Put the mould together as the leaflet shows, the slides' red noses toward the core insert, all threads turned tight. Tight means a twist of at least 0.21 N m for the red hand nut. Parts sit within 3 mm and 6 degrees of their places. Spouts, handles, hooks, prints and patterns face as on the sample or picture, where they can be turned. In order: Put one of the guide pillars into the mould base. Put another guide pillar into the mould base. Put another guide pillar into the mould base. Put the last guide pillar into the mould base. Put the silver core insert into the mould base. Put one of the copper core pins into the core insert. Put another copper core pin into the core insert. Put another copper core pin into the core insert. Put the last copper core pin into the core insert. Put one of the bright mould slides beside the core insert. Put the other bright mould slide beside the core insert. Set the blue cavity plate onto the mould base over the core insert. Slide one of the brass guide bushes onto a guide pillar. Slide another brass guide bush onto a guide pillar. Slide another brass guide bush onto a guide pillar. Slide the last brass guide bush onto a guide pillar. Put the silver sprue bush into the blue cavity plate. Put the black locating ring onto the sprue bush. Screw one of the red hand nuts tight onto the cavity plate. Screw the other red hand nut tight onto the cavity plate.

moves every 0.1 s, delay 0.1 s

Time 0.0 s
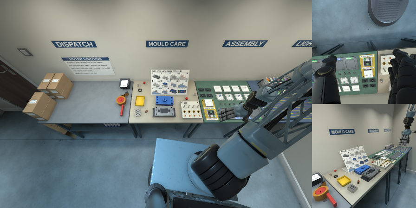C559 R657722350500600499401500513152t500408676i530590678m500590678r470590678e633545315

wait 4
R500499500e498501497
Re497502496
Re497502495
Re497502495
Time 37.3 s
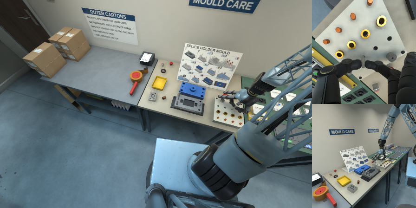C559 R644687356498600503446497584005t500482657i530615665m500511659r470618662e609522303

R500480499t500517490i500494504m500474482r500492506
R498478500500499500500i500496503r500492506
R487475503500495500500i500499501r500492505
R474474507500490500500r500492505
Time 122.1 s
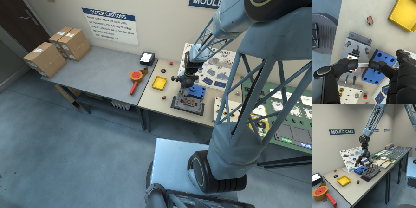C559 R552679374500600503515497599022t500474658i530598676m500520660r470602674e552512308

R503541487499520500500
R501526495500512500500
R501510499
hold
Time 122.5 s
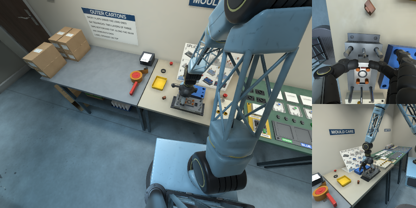C559 R553688372500600503530497595022t500474658i530598676m500520660r470602674e550516317

hold
R500500500
hold
hold
R499501500500499498500
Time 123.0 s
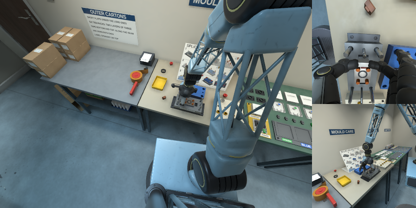C559 R553688372500600503529497596022t500474658i530598676m500520660r470602674e550516317

R499503501
R498506501
R500508500
R500509499
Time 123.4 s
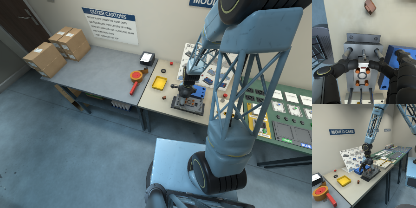C559 R552691372502600503529496596022t500474658i530598676m500520660r470602674e548518319

R500509499
hold
hold
R500501500
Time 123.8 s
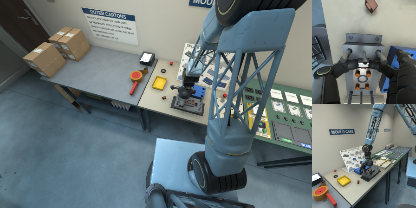C559 R553693372502600503529496596022t500475657i530598676m500520660r470602674e548519321

hold
Rt500505499m500491496r500504498
Rt500501500m500498499r500501499
R500500500t500499500m500500501r500501500
R500499500501500499500m500500499r500499501
Rt500498500m500500499r500496503
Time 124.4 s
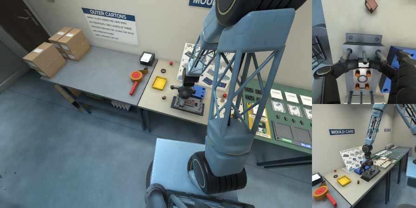C559 R553693372502600503529496596025t500474657i530598676m500522661r470603673e548519321

R500498500m500500499r500497502
R500495500t500496500i500505497m500504500r500504498
R500487500t500493500i500514492m500509500r500511493
R500482499i500515491m500508500r500512492
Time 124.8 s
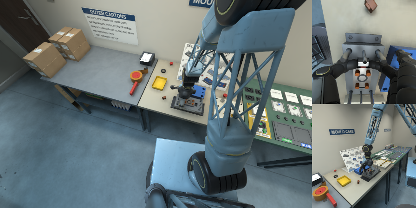C559 R552691372503600504528496596029t500471657i530600674m500524660r470603674e547517318

R501487500t500497501i500514491m500504500r500515489
Rt500500501i500509493r500509493
Ri500508493
R500500500r500505496
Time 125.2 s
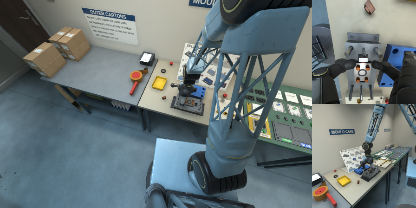C559 R553687372503600504529495596039t500467658i530616664m500530660r470615665e547516315

R502497501500501500500t500499500i500505496m500502500r500506495
R510488504500505500500t500498500m500503500r500505496
R523482509500511501500r500505496
R541485517500517501500t500498500i500505496r500505496
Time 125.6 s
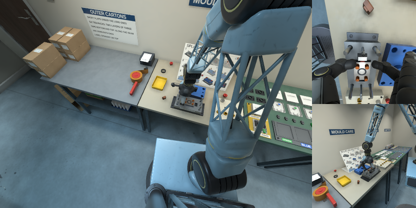C559 R555684373503600504533495594042t500467658i530619662m500532660r470618663e549514313

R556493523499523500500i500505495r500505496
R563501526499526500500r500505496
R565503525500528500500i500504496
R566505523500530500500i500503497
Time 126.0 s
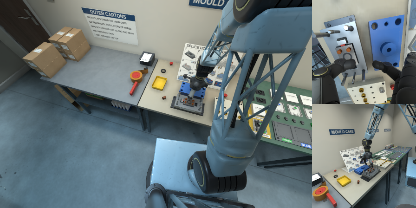C559 R578682382503600502562497578044t500465658i530620661m500533660r470623658e557518320

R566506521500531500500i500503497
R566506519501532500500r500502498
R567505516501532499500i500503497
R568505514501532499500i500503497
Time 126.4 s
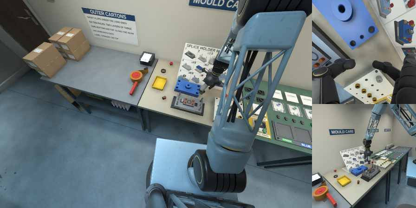C559 R606684391503600500591497542044t500465658i530619662m500533660r470623659e565526331

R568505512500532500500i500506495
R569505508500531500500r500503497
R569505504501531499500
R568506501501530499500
